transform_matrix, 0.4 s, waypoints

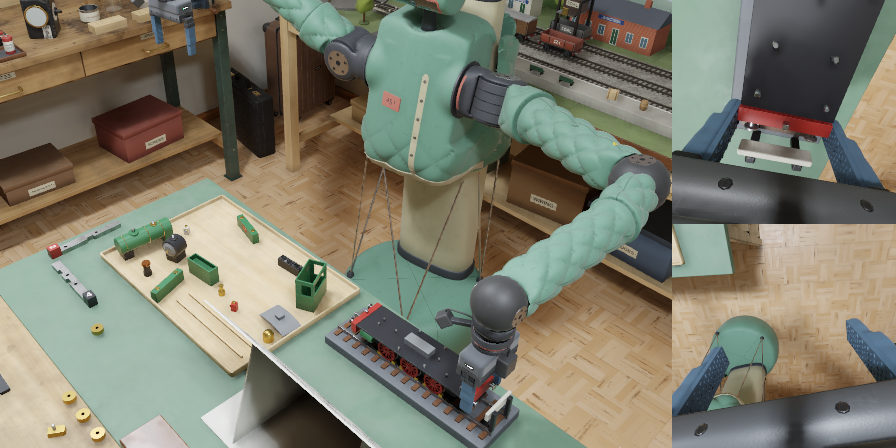R 558 -448 330, 0 0 -100, 0 -100 0, 110. L 875 633 79, 0 0 -100, -99 12 0, 76. Base. Camera 1679 924 1047, -64 -49 -60, -61 79 1
right matrix: 1.000 0.000 -0.002 0.558 0.000 -1.000 0.000 -0.448 -0.002 0.000 -1.000 0.330; gripper: 0.110
left matrix: -0.121 -0.993 -0.001 0.875 -0.993 0.121 -0.002 0.633 0.002 0.001 -1.000 0.079; gripper: 0.076
base: 0.000 0.000 0.000

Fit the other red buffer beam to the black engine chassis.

right matrix: 1.000 0.000 -0.003 0.558 0.000 -1.000 0.001 -0.448 -0.003 -0.001 -1.000 0.330
left matrix: -0.122 -0.993 -0.001 0.875 -0.993 0.122 -0.002 0.633 0.002 0.001 -1.000 0.076; gripper: 0.065
